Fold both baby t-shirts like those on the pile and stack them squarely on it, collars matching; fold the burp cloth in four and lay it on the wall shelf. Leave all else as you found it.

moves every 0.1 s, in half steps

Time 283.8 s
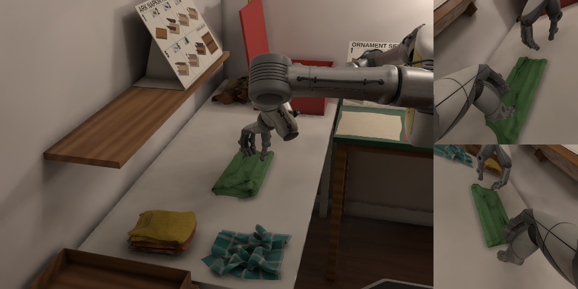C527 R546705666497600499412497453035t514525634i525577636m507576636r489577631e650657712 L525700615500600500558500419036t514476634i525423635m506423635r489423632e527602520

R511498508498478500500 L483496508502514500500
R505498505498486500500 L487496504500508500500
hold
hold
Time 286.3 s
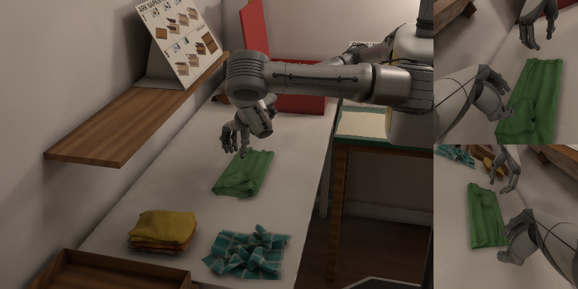C527 R534705671497600498417496444038t514524634i525577636m507578636r489578631e638653718 L510700621500600499550500414038t514476634i525423635m506423635r489421632e514600526

R513500494500488500500 L501498535502528500500
R513502492500486500500 L502500539502530500500
R512502490500484502500 L502502541500532500500
R512504488500482502500 L504500543500532500500
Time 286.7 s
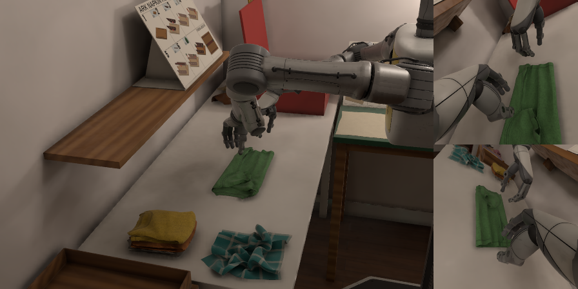C527 R536706670497600498423496436039t514523634i525578636m507578636r489579631e638651719 L510700629500600499531500405039t514476634i525422635m506422635r489421632e515599533

R512506488500482502500 L506502545502530500500
R510508487498482500500 L505502547502530498500
R510508487498480500500 L505504549500530498500
R508510487498480500500 L506504553500532500500
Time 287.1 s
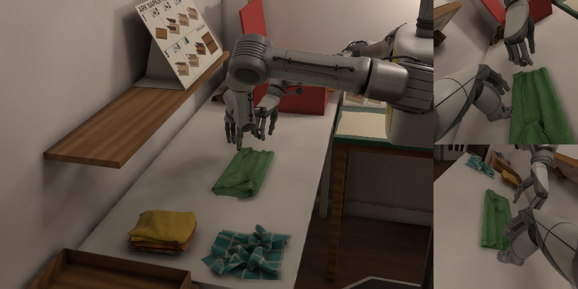C527 R538708667497600496432495426039t514523634i525578636m507578636r489579631e637650719 L510701640501600500509500400039t514476634i525422635m506422635r489421632e519596546

R506510487498478502500 L510506556502532502500
R504512484498478502500 L514506559502530500500
R505514482498476502500 L514510559500530500500
R503518482498476502500 L514522559500528500500
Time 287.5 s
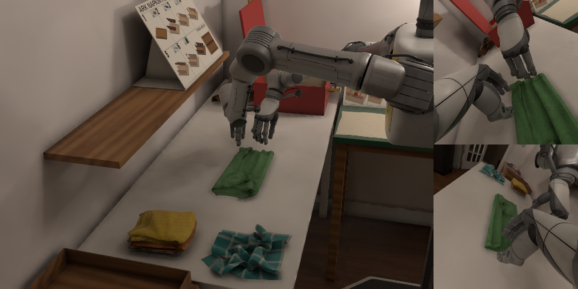C527 R539711665496600494445493417039t514523634i525578636m507578636r489579631e634650718 L513704652500600500486500401039t514476634i525422635m506422635r489421632e526596564

R501520480498476502500 L516536559498526502500e541560577
R497524479496478501500 L516546557498524502500e537584566
R497524479496480501500e481512491 L515550551496520501500e538598556
R499520482496484501500e478516487 L512542540498514502500e532590541
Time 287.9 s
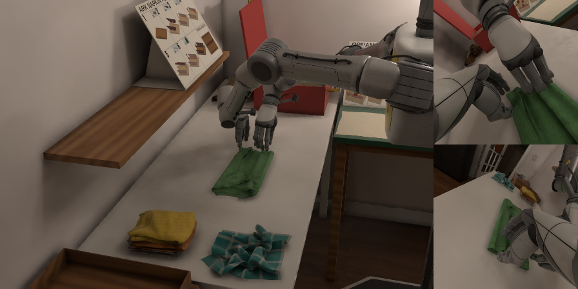C527 R539715661496600491458490410039t514523634i525578636m507578636r489579631e630653716 L515711663500600498470498404039t514476634i525422635m506422635r489421632e534611578

R498514486498488502500 L512530528498510502500e529576524
R499504492 L506512513
R501500494500498500500 L504504501
L503498496
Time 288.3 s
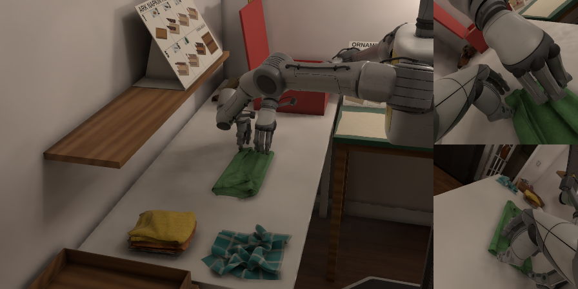C527 R538718659496599489465488407039t514523634i525578636m507578636r489579631e628655715 L516717669499600496465496407039t514476634i525422635m506422635r489421632e537620581

hold
hold
R504500503 L504500499
R505504505 L504504501
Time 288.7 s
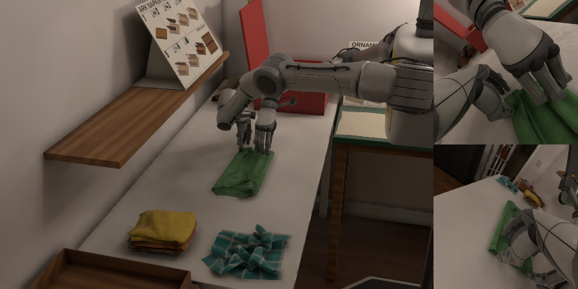C527 R538718660496599489465488407039t514523634i525578636m507578636r489579631e628655715 L517718669499600496465496406039t514476634i525422635m506422635r489421632e537620581

R505510505 L506512503e510536503
R504514503 L506516503e510544501
R502518500 L504518501e510544501
R502518500 L502518498e510542497
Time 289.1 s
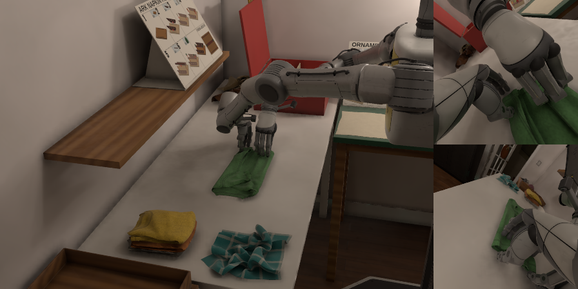C527 R539722661496599489465488407039t514523634i525578636m507578636r489579631e629656715 L517721670499600496465496406039t514476634i525422635m506422635r489421632e538626581

R502516498 L503516496e510538501
R502512498 L503510496e510530501
Le506524499
hold
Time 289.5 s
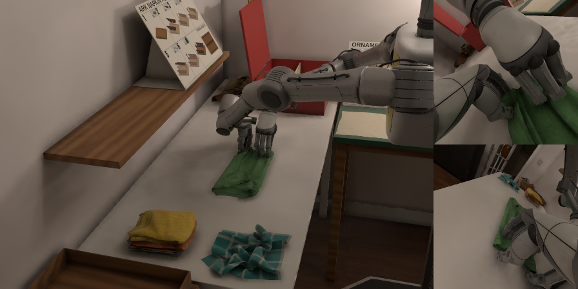C527 R539722661496599490465489407038t514524634i525578636m507578636r489579631e628657714 L517723670499600496465496406039t514477634i525422635m506422635r489421632e539630581

L501502496
hold
Rt500500501i500498500m500498500r500499500 Lt500499500i500501500m500501500r500503500
Rt500503501i500495500m500494500r500495500 Lt501496500i500504500m500505500r500506500
Ri500495500
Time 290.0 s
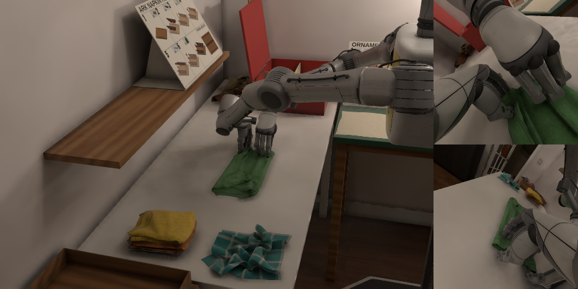C527 R539722661496599490465490407034t514525634i525575636m507575636r489576631e628657714 L517723670499600496465496406035t514475634i525424635m506425635r489425632e539631581

Rt501504500i500494500m500494500r500496500 Lt501496500i500504500m500505500r500506500
Rt501505500i500494500m500494500r500496500 Lt501496500i500504500m500505500r500506500
Ri500494500m500494500r500496500 Li500504500m500505500r500506500
Rt501505500i500494500m500494500r500496500 Lt501496500i500505500m500505500r500506500
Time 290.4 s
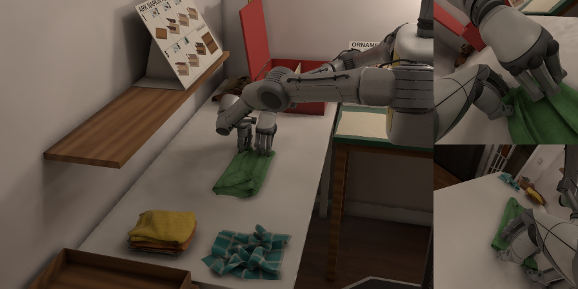C527 R539722661496599491465490407026t514526635i525568636m507568636r489571631e628657714 L517723670499600496465496406027t515472634i525428635m506431635r489433632e539631581

Rt501506500i500494500m500494500r500496500 Lt501496500i500505500m500505500r500506500
Rt501507500i500494500m500494500r500496500 Lt501496500i500505500m500505500r500506500
Rt501508499i500493499m500493499r500496500 Lt501495500i500505500m500505500r500506499
Rt502509499i500493499m500493499r500496500 Lt501495500i500505500m500505500r500506499
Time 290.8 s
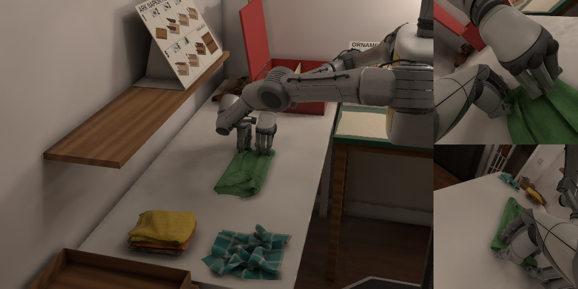C527 R539722661496599491465490407017t515527635i525560635m507561636r489566631e628657715 L517723670499600496465496406018t515470634i525434636m506437635r489440631e539631581

Rt502510499i500494499m500494499r500496500 Lt501494500i500505500m500505500r500506500
Ri500495500m500495500r500495500 Lt501494500i500505500m500505500
Rt501509499i500496500m500495500r500495500 Lt501494500i500506500m500505500r500505500
R503512494t501508500i500495500m500495500r500495500 Lt501493500i500506500m500505500r500504500
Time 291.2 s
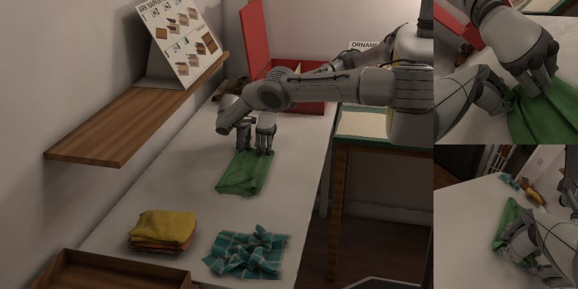C527 R539722661496599490465489407007t515532635i525555636m507555636r489560631e628657714 L517723670499600496465495406008t516466635i525440636m506443636r489447632e539630581

Rt501508500m500495500r500495500 L503504496t501492500i500506500m500506500
Rt502509499i499497499m499499499r500495500 Lt501497499i499507499m500506499
Rt502512499r500495500 Lt501493499i499504499m500502499
Rt502515496i498495498m499495498r500496500 Lt503477493i497511496m499506497
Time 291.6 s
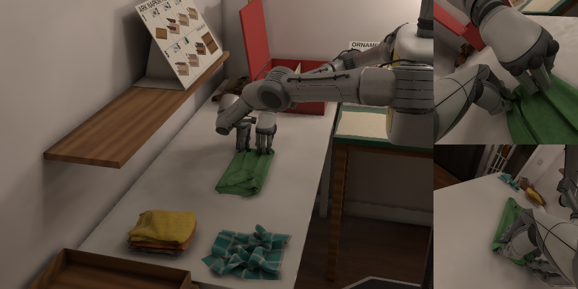C527 R539722661496599490465489407002t516534636i525551635m506555636r489553631e628657714 L517723670499600496465495406003t516465636i525446636m507446636r489448632e539630581

Rt504530489i496488494m499490496r500497500 Lt505462484i495518491m499510494
Rt506543479i494480490m499485493 Lt507453476i494523488m499514492
Rt507547476i495479488m499486492 Lt507454476
Rt507547476i497479488 Lt506457477
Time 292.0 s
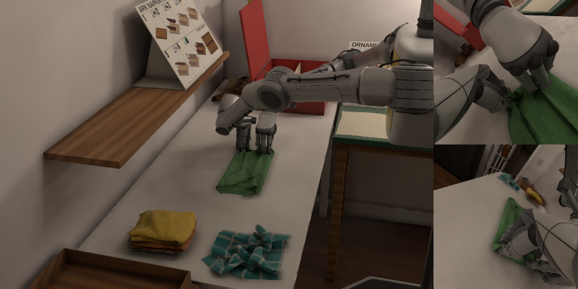C527 R539722661496599490465489407000t516536635i524549634m507551635r489551631e628657714 L517723670499600496465496406000t517459634i526444636m505449635r489448632e539630581

Rt507546476m499488493 Lt506458477
Rt507546476i494480489 Lt506458477
Rt506546476 Lt506458477
Rt506546476 Lt506459477
Rt506546476 Lt506459477
Rt506546476 Lt506459477
Rt506546476 Lt506459477
Rt506546476 Lt506459477
Rt506546476 Lt506459477
Rt506546476 Lt506459477
Rt506546476 Lt506459477
Rt506546476 Lt506459477
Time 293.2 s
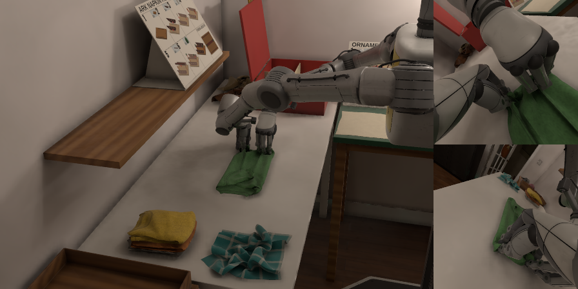C527 R539723661496599490465489407000t516537635i524550634m506551635r489551631e628657714 L517723670499600496465496406000t517458634i526444636m505449635r489448632e539630581

R503504492500498498500t506546476 L501498492t506459477
R501494490t506546476 L497488490502498500500t506459477
R498476486502496498500t506545476 L494474483504496501500t506459478
R497456481504496499500t506545476 L492456475506496499500t506459478e463462464
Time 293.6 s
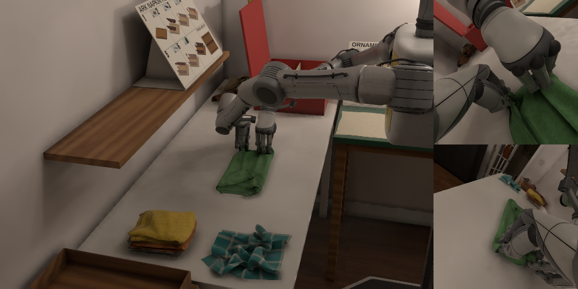C527 R538720660497600491467491406000t516537635i524550634m506550635r489551631e627656715 L516720668499600497467497406000t517457634i527443637m505449635r489448632e536626579

R496446475506496499500t506545476 L492446469508496497500t506459478e457466451
R494448471508496497500t506545476 L490446468509496495500t505460477e463470448
R492450469510498497500t506545476 L493450467509498495500t505460477i492528486m500512493e467472451
R490454468511498495500t506545476 L491454464511498495500t505461477
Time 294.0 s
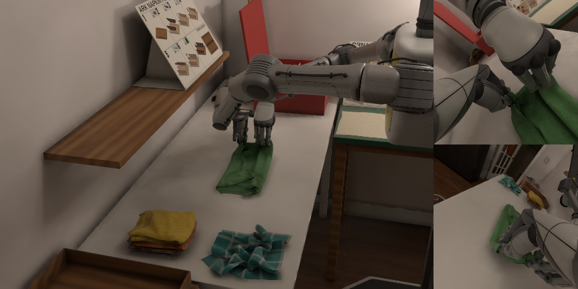C527 R537709654499600498469497405000t516537635i524550634m506550635r489551631e623651715 L514709662501600504469504405000t517456634i526443637m506449635r489448632e527617568

R491456464509498495500t506545476 L489456462511498495500t505461477
R490458460508498497500t506544476 L488458458509498495500t505460478
R488462456510498497500t506544476 L488460454507500497500t505460478
R487466452510498497500t506544476 L488464454507498497500t505460478
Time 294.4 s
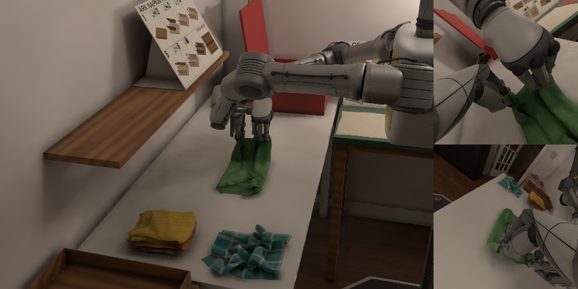C527 R535701647501600505470505405000t516538635i524550634m506550635r489551631e615649714 L512701654502599510470510405000t517456634i526443637m507449635r489448632e521611555

R488472456508498497500t506544477 L490472458507498497500t505460478
R491478464t506544477 L493480465505500497500t505460478
R497486477504500499500t506544477 L495488477502500498500t505460477
R499494490502500500500t506543477i493478488 Lt505461477
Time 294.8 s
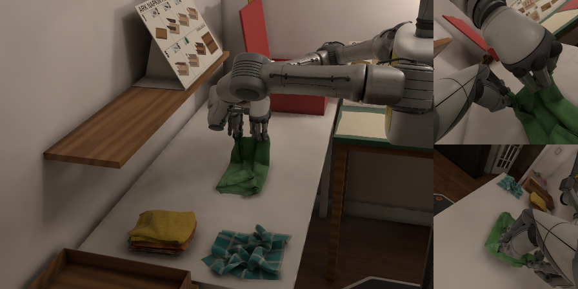C527 R533698641503600509471509405000t517539635i525551635m506551635r489551631e608648711 L510697649504599513471514405000t518456634i526442637m507448635r489448632e518608546

Rt506543477 Lt505461478
Rt506543477 Lt505461478
Rt506543477 Lt505461478
Rt506543477 Lt505461478
R501496494t506543477 L501496494502500500500t505461478
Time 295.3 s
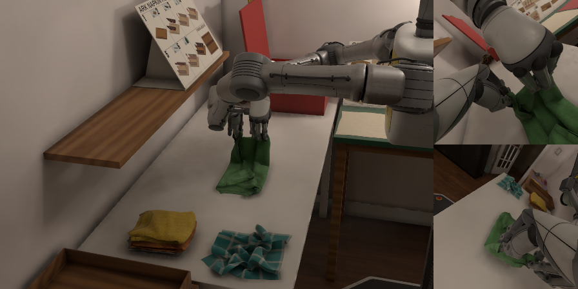C527 R533698641502600508471509405000t517540635i525551635m506551635r489551631e608648711 L510697649504599513471514405000t518456634i526442637m507448635r489448632e518608546

R498492486502500498500t506542477 L498492486504500499500t505461478
R496488473506500499500t506542477 L494490473506500499500t505461478
R490486458508500497500t506542477 L488488458508500497500t505461478
R486486445510500497500t506543477 L483486447511500495500t505461478
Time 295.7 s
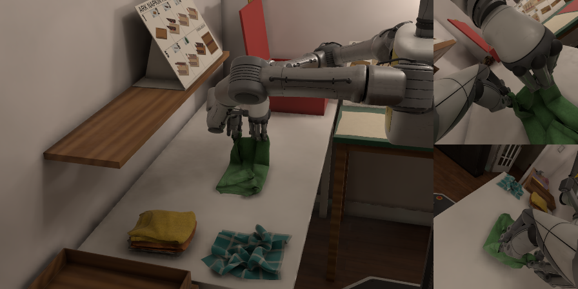C527 R531696636503599512471512405000t517540635i525551635m506551635r489551631e603648709 L508696644505598517471517406000t518456634i526442637m507448635r489448632e516609539

R485488439511500495500t506543477 L482488441511500495500t505461478
R485492439512500498500t506542477 L484494441511500495500t505461478
R484500441512500498500t506542477 L484500441511500495500t505461478
R486508441510500497500t506542477 L484508441511500495500t505461478
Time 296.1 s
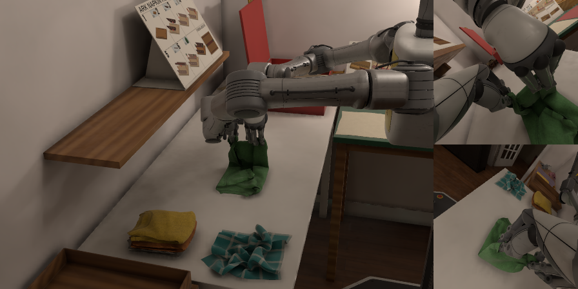C527 R528695625506598520471521407000t517540635i525551635m505551635r489551631e591648701 L505694633507597524472526407000t518456634i526442637m507448635r489448632e514613524

R484514443510500497500t506542477 L484514443510500497500t505461478
R484518445510500497500t506542477 L486520445510502497500t505461478
R486522445510500497500t506542477 L486524445511502495500t505461478
R487524448510500497500t506542477 L485526447511500495500t505461478
